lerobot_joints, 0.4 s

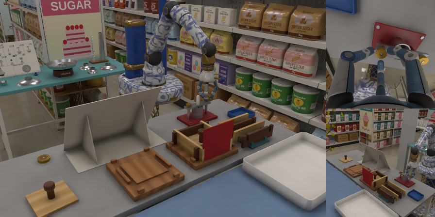R joints -6 25 1 103 1 52 114, 508 55 117, 0 2 -100, -30 -95 -2, 35, tips 0 -26 146, 22 13 147, -22 13 147. Torso joints 507. Base. Camera 1604 -944 700, -76 50 -41, 55 83 -1
{"j1.pos": -5.6, "j2.pos": 24.8, "j3.pos": 1.1, "j4.pos": 103.1, "j5.pos": 0.6, "j6.pos": 52.1, "j7.pos": 113.8, "grip.pos": 25, "thumb_x.pos": 0.0, "thumb_y.pos": -25.6, "thumb_z.pos": 146.5, "index_x.pos": 21.8, "index_y.pos": 13.0, "index_z.pos": 146.9, "middle_x.pos": -21.7, "middle_y.pos": 12.9, "middle_z.pos": 146.6, "t1.pos": 507.2, "forward.pos": 0.0, "left.pos": 0.0, "turn_left.pos": 0.0}

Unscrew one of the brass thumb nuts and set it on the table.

{"j1.pos": -11.3, "j2.pos": 25.2, "j3.pos": -6.3, "j4.pos": 103.9, "j5.pos": 4.6, "j6.pos": 51.0, "j7.pos": 154.1, "grip.pos": 16, "thumb_x.pos": 0.0, "thumb_y.pos": -18.2, "thumb_z.pos": 146.5, "index_x.pos": 16.8, "index_y.pos": 10.0, "index_z.pos": 146.9, "middle_x.pos": -15.7, "middle_y.pos": 8.8, "middle_z.pos": 146.7, "t1.pos": 507.0, "forward.pos": 0.1, "left.pos": 0.2, "turn_left.pos": 0.0}
